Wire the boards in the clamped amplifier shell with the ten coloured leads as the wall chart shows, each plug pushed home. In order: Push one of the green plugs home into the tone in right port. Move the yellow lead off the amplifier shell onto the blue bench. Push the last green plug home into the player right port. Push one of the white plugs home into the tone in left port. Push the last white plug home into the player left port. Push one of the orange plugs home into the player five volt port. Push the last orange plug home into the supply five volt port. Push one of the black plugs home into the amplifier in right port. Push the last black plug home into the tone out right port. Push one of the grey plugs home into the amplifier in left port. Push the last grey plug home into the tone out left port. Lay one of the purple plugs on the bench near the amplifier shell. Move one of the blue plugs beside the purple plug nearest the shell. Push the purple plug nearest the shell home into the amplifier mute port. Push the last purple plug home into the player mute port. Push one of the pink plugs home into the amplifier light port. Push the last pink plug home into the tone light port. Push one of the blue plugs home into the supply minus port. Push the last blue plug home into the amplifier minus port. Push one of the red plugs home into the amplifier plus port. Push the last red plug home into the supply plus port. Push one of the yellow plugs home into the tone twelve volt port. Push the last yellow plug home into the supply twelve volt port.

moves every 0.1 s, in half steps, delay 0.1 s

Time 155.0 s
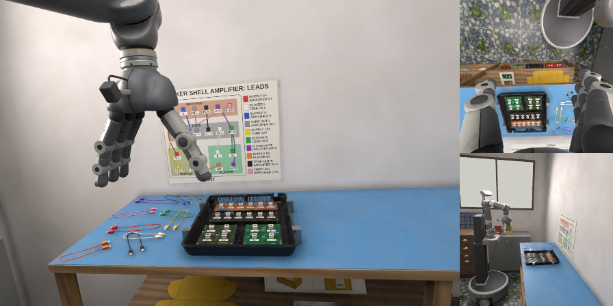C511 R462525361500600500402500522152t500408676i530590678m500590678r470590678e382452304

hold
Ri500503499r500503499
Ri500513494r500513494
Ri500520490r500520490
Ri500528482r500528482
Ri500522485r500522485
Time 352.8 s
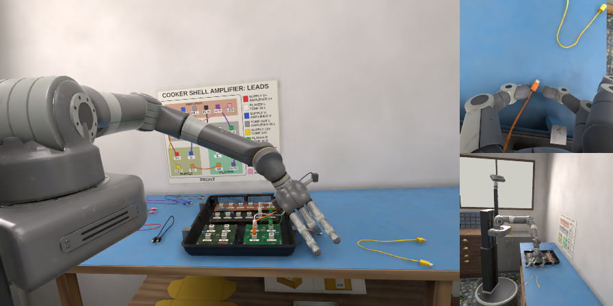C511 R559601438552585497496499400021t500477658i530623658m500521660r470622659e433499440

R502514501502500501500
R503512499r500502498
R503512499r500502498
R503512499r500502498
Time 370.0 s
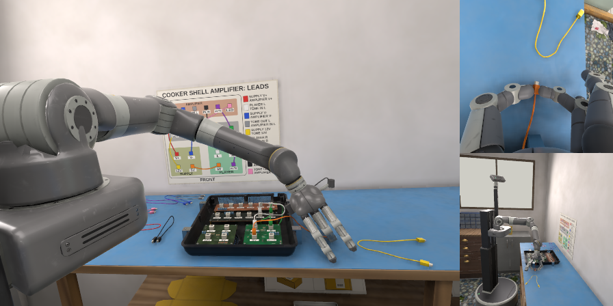C511 R567603427549585480488484402007t500483658i530594676m500514661r470596675e443502439

hold
hold
Rt500507497m500489494
Rt500501499m500498499r500499500
Rt500499500m500501500r500501500
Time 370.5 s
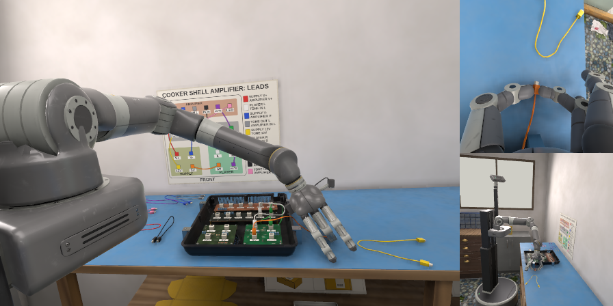C511 R567603427549585480488484402007t500483658i530594676m500514661r470596676e443502439

Rt500497500m500503500r500500501
Rm500503500r500499500
Rr500499500
Ri500502499m500502500r500501499
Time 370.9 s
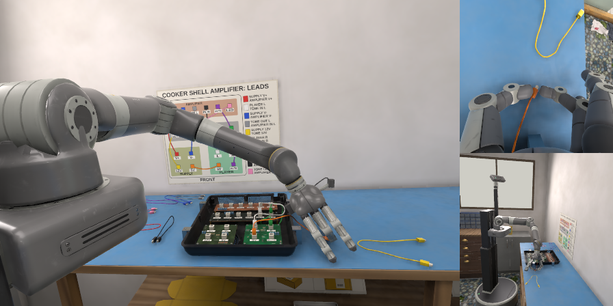C511 R567603427549585480488484402012t500481658i530594676m500516661r470597675e443502439

hold
hold
hold
Rr500501500
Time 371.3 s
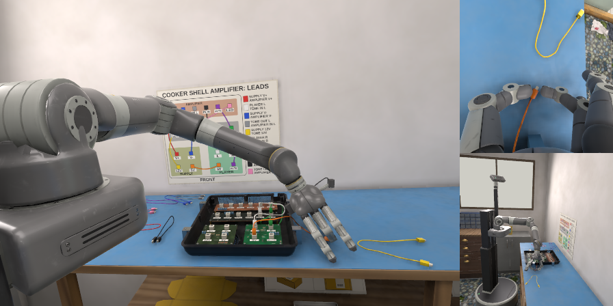C511 R567603427549585480488484402014t500481658i530596675m500517661r470598675e443502439

R501496498504500499500
R501490498505500498500
R500478500r500499500
R499470502i500511494r500510494
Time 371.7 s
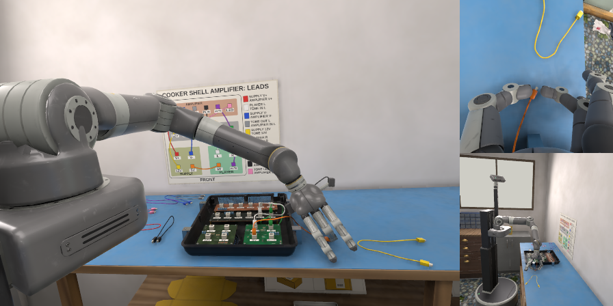C511 R567602427550585482488486402014t500480658i530596675m500518661r470599675e443500439

R500474500i500519490m500499500r500516490
R501484498i500518490r500520488
Ri500517489r500516489
Rt500501500i500512491r500510492
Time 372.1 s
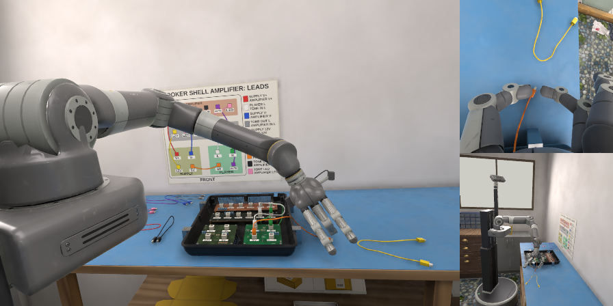C511 R567597427550585482488486402013t500480658i530612667m500517661r470613666e442497439

Rr500505495
R500500500i500504496r500505496
Ri500502498r500503497
R497500501r500503497
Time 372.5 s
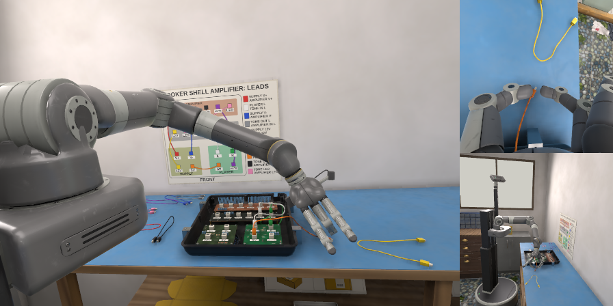C511 R567597427550585482488486402012t500481658i530623659m500517661r470620661e442497439

R489498500500500494500i500504496r500505496
R481498500500500487500r500505496
R473498499500500483500
R473500499500500483500i500503497r500504496
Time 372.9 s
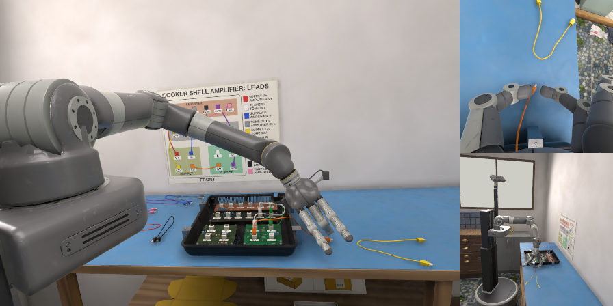C511 R564597427555582482487487402012t500481658i530622660m500517661r470622659e438498440

R475502500499500485500r500502498
R479504499498500487500
R489504500499500491500
R496504499i500503497
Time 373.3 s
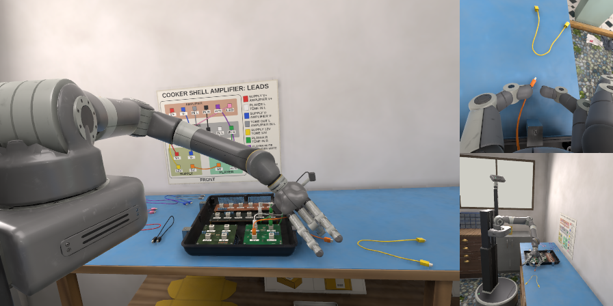C511 R559597427564575482486488402012t500481658i530621660m500517661r470624657e426503440

hold
R500502500
Ri500503497
hold
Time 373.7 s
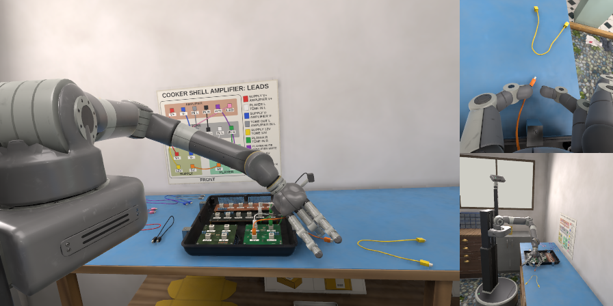C511 R559597427564575482486488402012t500481658i530620661m500517661r470625657e425504440

R500496500502502501500
R502486501503506503500i500503497
R501476503502512507500
R500470506504522512500i500503497
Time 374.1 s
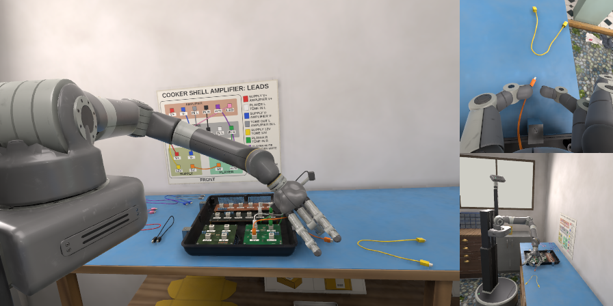C511 R559595427562576481483489402012t500481658i530618663m500517661r470625657e425503440

R499470508507530515500i500507494
R500474511507532515500
R501486509508530513500
R502502507507524509500
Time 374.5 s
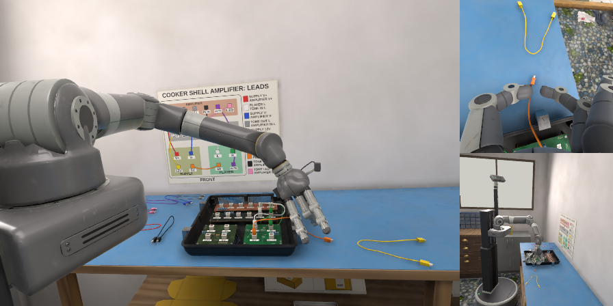C511 R558590429549583473463492407012t500481658i530623659m500517661r470625657e431498440

R501512504504514506500
R499512502503506503500
R500508500
hold
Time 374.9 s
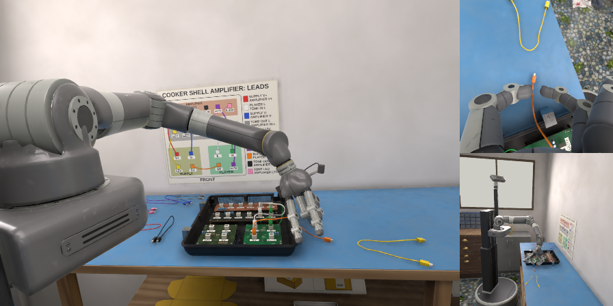C511 R558592430543586471454493411012t500481658i530625657m500517661r470625657e436498440

hold
hold
R503506499498496499500
R505514498497494497500
R510526495498488495500
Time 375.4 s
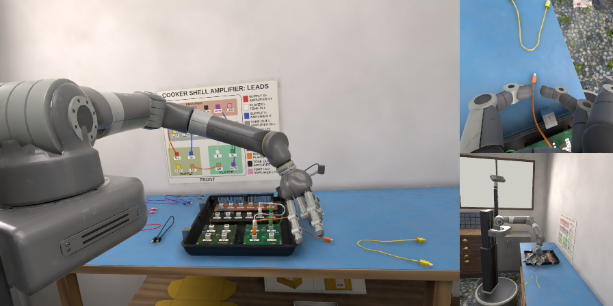C511 R559592430544585471455493411012t500481658i530625657m500517661r470625657e436498440

R513536492496484492500
R515538488497484490500
R513538492498486493500
R510528495498490495500
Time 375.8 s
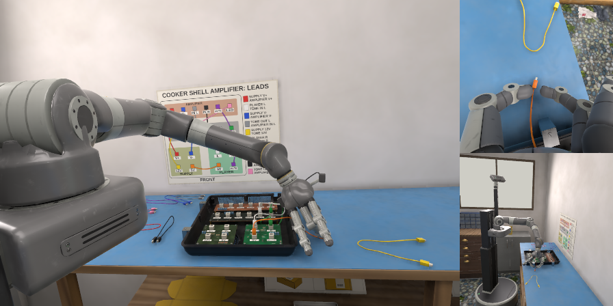C511 R561600428551582474464492407012t500481658i530625657m500517661r470625657e436504440

R506520496
R503512499501498498500
R503508499
hold
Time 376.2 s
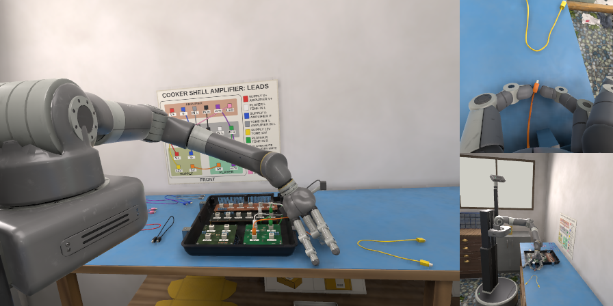C511 R563604428554581476469492405012t500481658i530625657m500517661r470625657e436508440

hold
hold
hold
R501500498
hold
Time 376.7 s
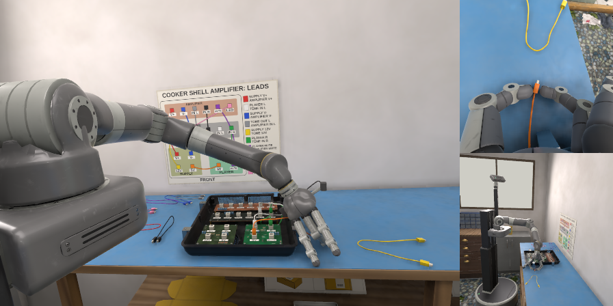C511 R563605427554581476469492405012t500481658i530625657m500517661r470625657e436508439

hold
Rt500504500m500495500
Rt500505500m500494500
Rt500505500
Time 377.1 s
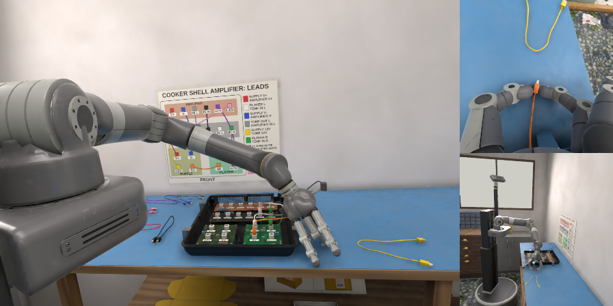C511 R563605427554581476469492405009t500483658i530625657m500515661r470625657e436508439

Rt500500499m500499499
Rt500501498i500499501m500496497r500498502
Rt500503497i500495504m500492495r500493506
Rt500505497i500491508m500490494
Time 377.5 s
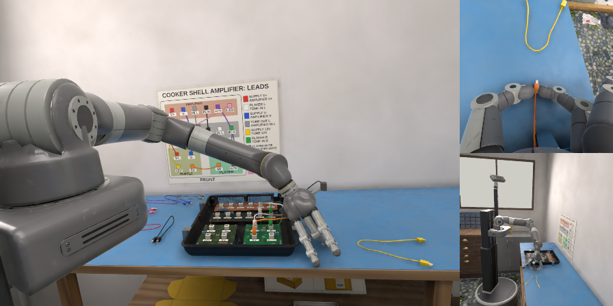C511 R563605427554581476469492405005t500484658i530624657m500513660r470625657e436508440

R502500501i500492507m500491495r500493506
Rt500505498i500492506r500492506
R502500501i500492506m500492497r500492506
R500496500t500506498i500493505r500492506
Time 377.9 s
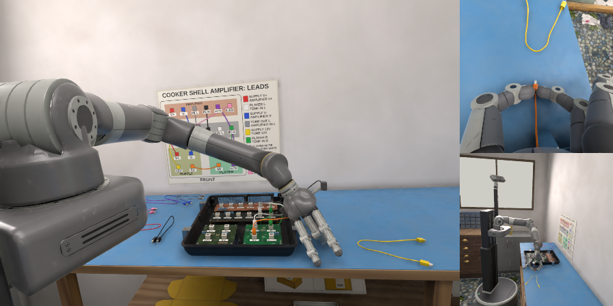C511 R564604427554581475469492405002t500485657i530613667m500510659r470620661e436508439

R500484500t500506497r500492506
R502472501t500507497m500492496r500492506
R500464500t500506497i500501499r500492505
R500460500t500504498m500495498r500492505
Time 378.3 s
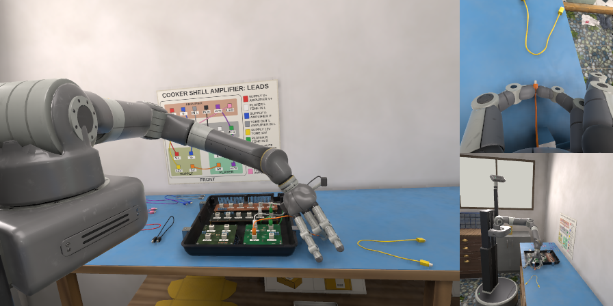C511 R564600427554581476469492405002t500485658i530606671m500510660r470612667e436505440

R500466500t500503498i500504498m500496498r500492505
R500478500i500506496r500493504
R500490500i500507495
Ri500503498r500498501
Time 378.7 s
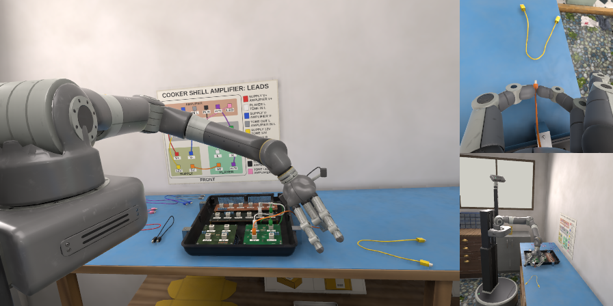C511 R563594427554581476469493405002t500485658i530607671m500510660r470604672e435501440

hold
Ri500499501r500501499
Rt500504498i500500499m500495498
R494492500501500504500t500505497m500493496r500498501
R483484500503500510500i500499501r500496502
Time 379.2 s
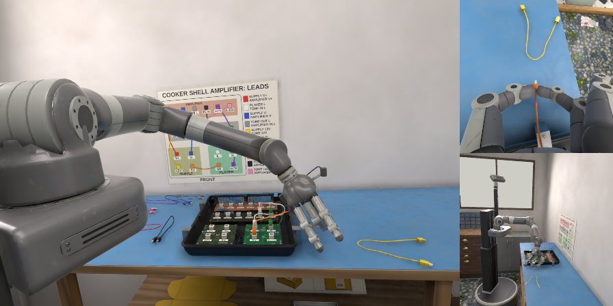C511 R563593427554581476469492405002t500485658i530609669m500511660r470602673e435501440

R468472501505498517500i500501499m500492496r500495503
R453460502504498525500r500495502
R434446507505498534500t500506497i500501499m500491496
R420438506507496541500t500507496i500496502m500490494
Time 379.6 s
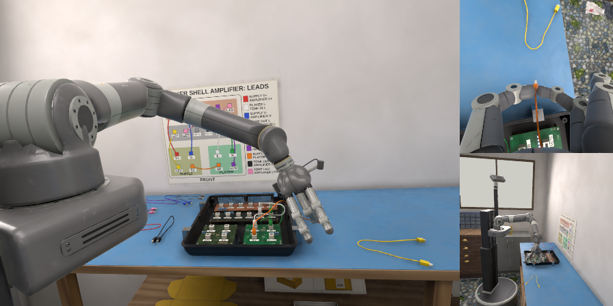C511 R554586428541589479471491405002t500486658i530608670m500510660r470596675e435489439

R409438506508496545500t500508495i500494503m500488493
R402444508509496548500t500509495m500486492
R395458510508496549500t500510494i500494503m500485491r500499501
R389470510507496551500t500511493i500494503m500483490e519432469
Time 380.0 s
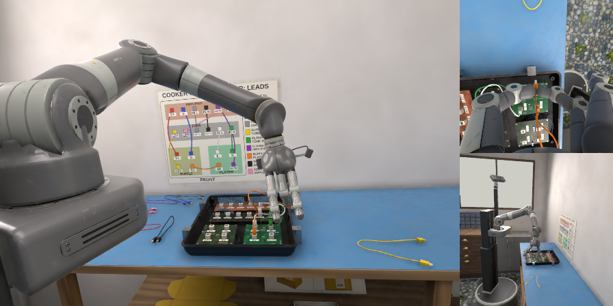C511 R533574430511598487478489403001t500486658i530602673m500510661r470595676e436465434

R387484509506494551500i500494503
R384498510506494551500
R386508511506494551500i500497501
R389516510504494548500
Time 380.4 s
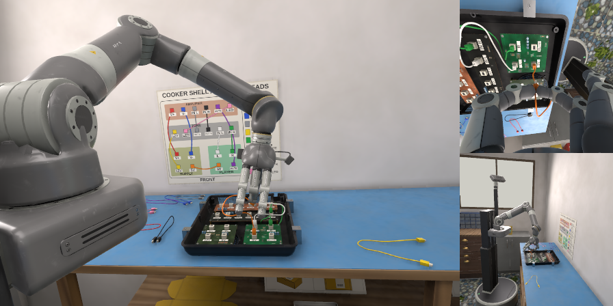C511 R506572432476597491487487402001t500486658i530597676m500510661r470594677e440453427

R401532510504496542500
R417546507503496535500
R439554506501498526500
R458556504503500516500e517542519
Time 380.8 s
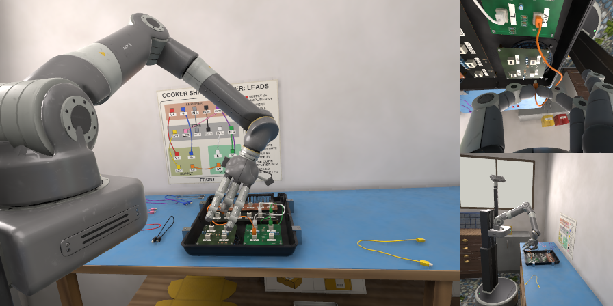C511 R485579434450586491494487401001t500486658i530595676m500510661r470594677e446453427

R476554502502500507500e509540518
R487546500t500510494i500499500m500485491e510536514
R496532499t500507496i500498501m500490495r500499500
R501520498t500506496m500492495
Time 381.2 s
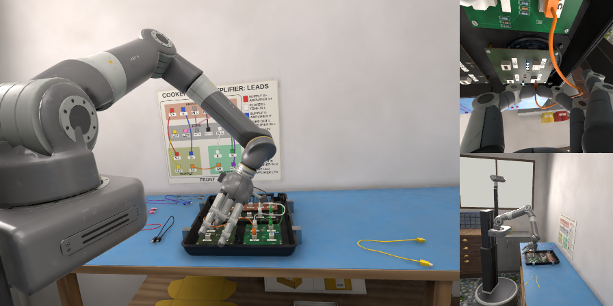C511 R481590434446584492495487401001t500486658i530594676m500510661r470594677e449461430

R500510500
R500506500i500501500
R500502500m500492496r500501500
hold
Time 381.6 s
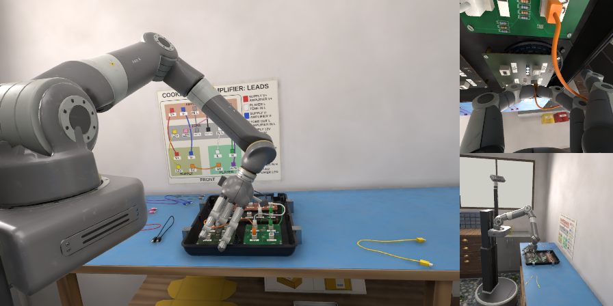C511 R481592434446584492495487401001t500486658i530594677m500510661r470593677e450463431

hold
hold
R501508498506502500500
R501516496511506500500
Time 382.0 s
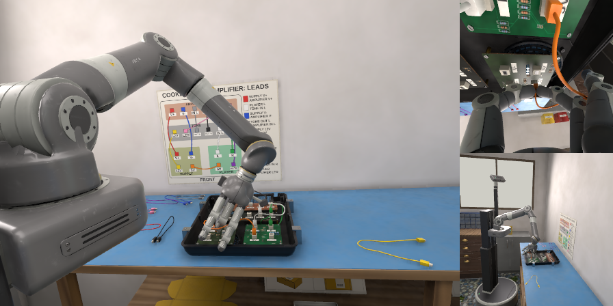C511 R481593435446584493495488401001t500486658i530595677m500510661r470594677e450463431

R501516496
R501512498503502499500t500506497m500491495
R504504501501502492500
R506498500501502485500m500490494
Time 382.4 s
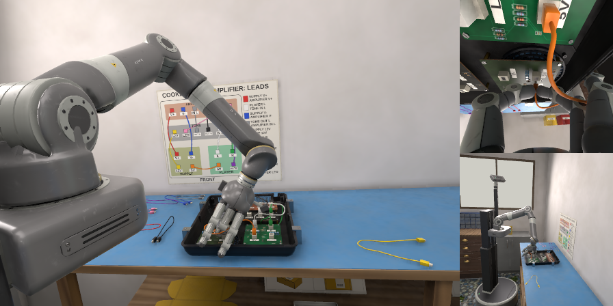C511 R481596434447585498492492401001t500486658i530595676m500510661r470594677e451464431

R507496498502502482500t500507496m500488493
R507496498502502482500t500508495m500487492
R507496498502502482500t500506497i500499500m500491495
R507496498502500482500
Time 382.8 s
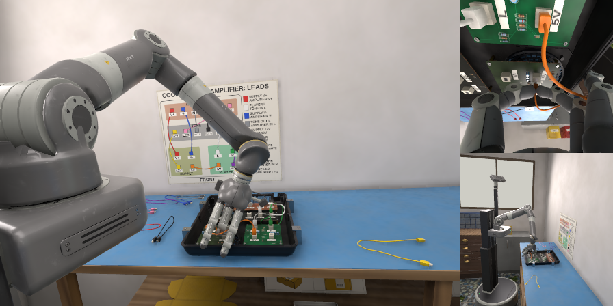C511 R483595434459591500489495401001t500486658i530595676m500510661r470594677e444461431

R507496498502500484500
R505496498502502484500
hold
R500500500499500496500
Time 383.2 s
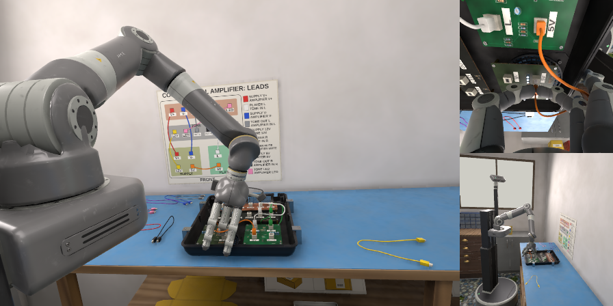C511 R484594434470595502488498401001t500486659i530594677m500510661r470594677e436458431

hold
hold
hold
R500494500501500509500
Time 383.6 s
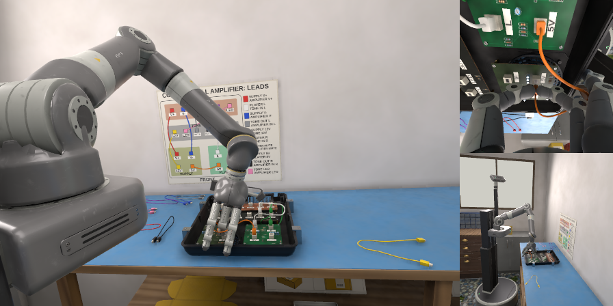C511 R484595434471596502488498401001t500486659i530594676m500510661r470594677e435458431

R500490500503500516500
R503486499502500511500t500506496m500490494
R505484498501500504500m500491495
R513488498
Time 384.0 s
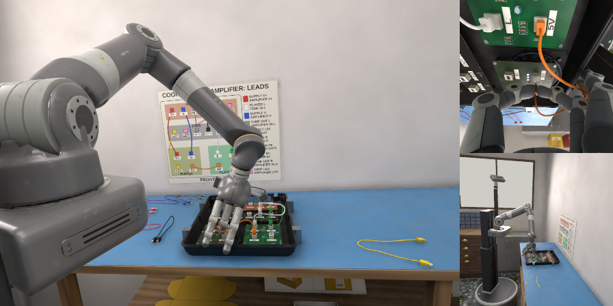C511 R485592433464593503488498401001t500486659i530594676m500510661r470594677e440457430

R520496498
R514500496
hold
hold
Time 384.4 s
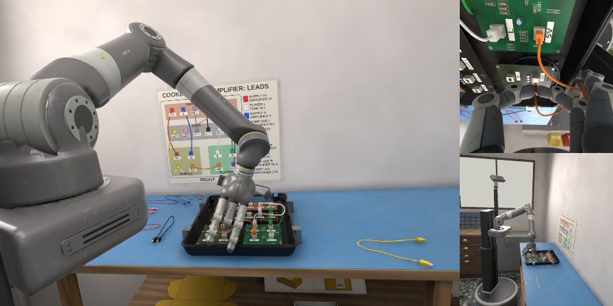C511 R488591433464593503488498401001t500486659i530594676m500510661r470594677e442457429

R500500500
hold
hold
R499504502
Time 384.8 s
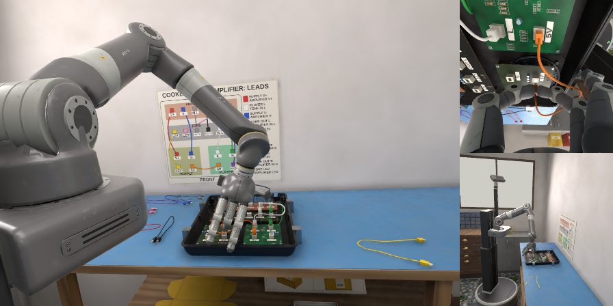C511 R488591433464593503488498401001t500486659i530594676m500510661r470594677e442457429

R499508502497500501500
R499510502
R499508502
R500506500
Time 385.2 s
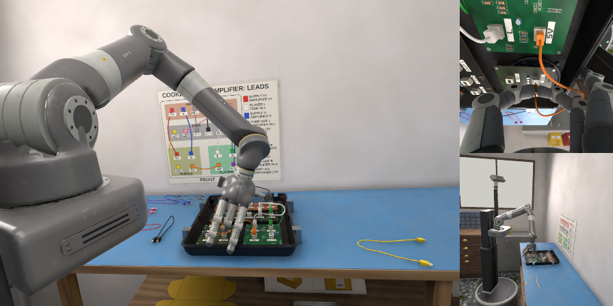C511 R487593433463593502488497401001t500486659i530594676m500510661r470594677e443458430

R501506498
hold
R500504500m500490494
Rt500507496i500501500m500488493
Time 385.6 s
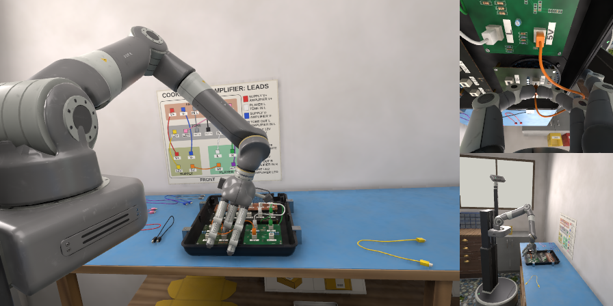C511 R487594433463593502488497401001t500486658i530594676m500510661r470594677e443459430

Rt500508495m500486492
Rt500509495m500485491
Rt500510494m500483490
Rt500511493m500482488
hold
R500502500499500497500
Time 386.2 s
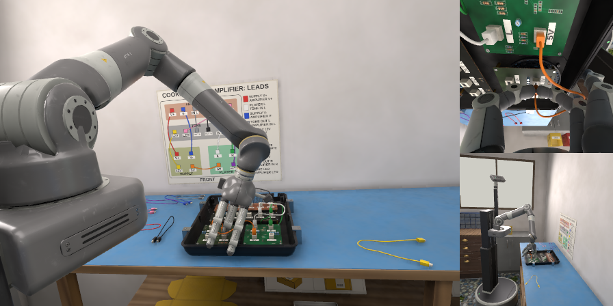C511 R487594433463593502488497401001t500486658i530595676m500510661r470594677e443459430

R498502499497500484500
R496502501496500469500
R494502500495498460500
R496504501495500460500
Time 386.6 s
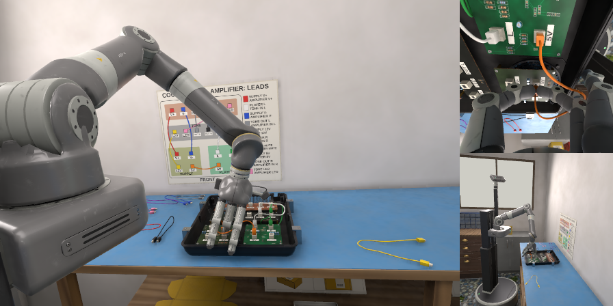C511 R488594433471596501488497401001t500486658i530595676m500510661r470594677e434458431

R498506499496500469500
R500506500495500477500
R500506500496500486500
hold
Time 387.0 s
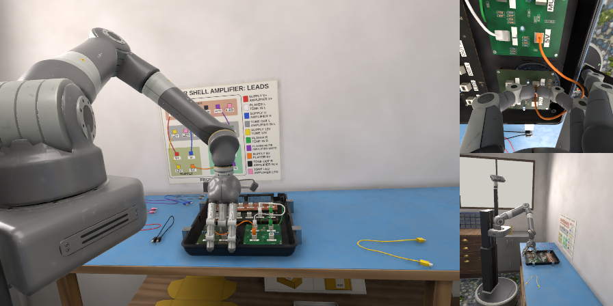C511 R487594433495600498488497401001t500486658i530595676m500510660r470594677e416458430

hold
R503506499
hold
hold
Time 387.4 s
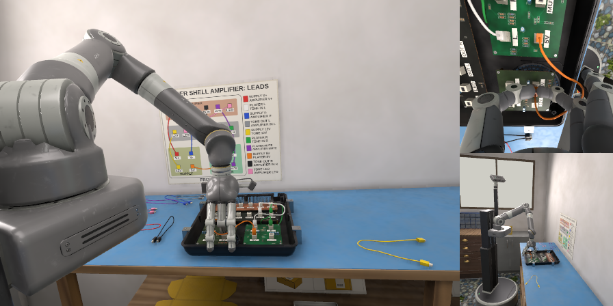C511 R487594433499600497487497401001t500486658i530595676m500510660r470594677e415459430

R504508499t500516490m500476484r500501499
R507512498t500517489m500474482
R505514498
R503516499
